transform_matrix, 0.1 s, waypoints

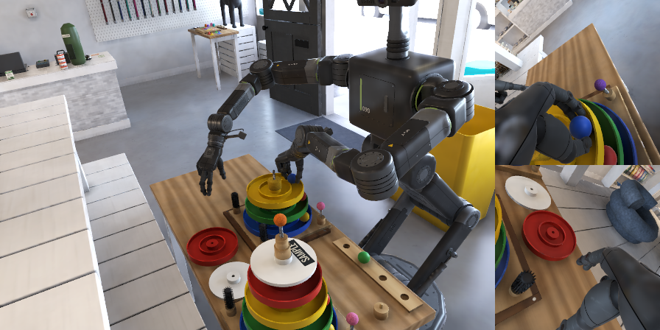R 560 -273 132, 0 0 -100, 81 59 0, 96, tips 15 -11 123, 24 105 125, 6 105 126, -10 40 66, -21 39 60. L 324 -122 155, 0 0 -100, -20 98 0, 29, tips 15 -24 124, 24 -67 125, 7 -69 125, -10 -43 56, -22 -42 51. Base. Camera 890 879 845, -33 -81 -48, -90 42 -10
right matrix: -0.593 0.805 0.001 0.560 0.805 0.593 -0.001 -0.273 -0.001 0.000 -1.000 0.132; gripper: 0.096; thumb: 0.015 -0.011 0.123; index: 0.024 0.105 0.125; middle: 0.006 0.105 0.126; ring: -0.010 0.040 0.066; little: -0.021 0.039 0.060
left matrix: -0.979 -0.205 0.004 0.324 -0.205 0.979 0.000 -0.122 -0.004 -0.001 -1.000 0.155; gripper: 0.029; thumb: 0.015 -0.024 0.124; index: 0.024 -0.067 0.125; middle: 0.007 -0.069 0.125; ring: -0.010 -0.043 0.056; little: -0.022 -0.042 0.051
base: 0.000 0.000 0.000

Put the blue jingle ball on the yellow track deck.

right matrix: -0.593 0.805 0.001 0.563 0.805 0.593 -0.002 -0.267 -0.002 -0.001 -1.000 0.134; index: 0.024 0.104 0.124; ring: -0.010 0.040 0.065; little: -0.021 0.039 0.059
left matrix: -0.978 -0.209 0.003 0.324 -0.209 0.978 0.002 -0.121 -0.003 0.002 -1.000 0.153; gripper: 0.014; thumb: 0.016 -0.027 0.124; index: 0.024 -0.065 0.125; middle: 0.007 -0.066 0.125; ring: -0.010 -0.042 0.056; little: -0.021 -0.040 0.053
